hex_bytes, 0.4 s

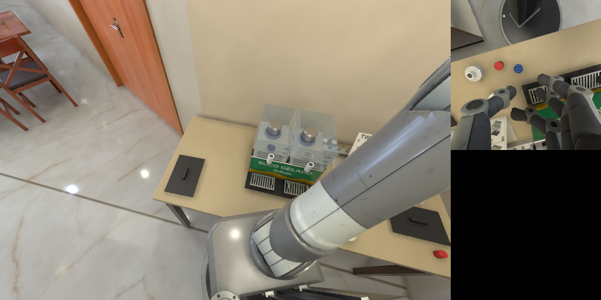R 390 741 251, -5 100 3, -84 -6 54, 37, tips 0 -31 176, 30 31 178, 0 29 178, -30 -16 152. Base. Camera 921, 0 82 57, 100 0 0

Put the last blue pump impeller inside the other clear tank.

8776E3C1780582957DC29800800800800800800800800800800800800800800800
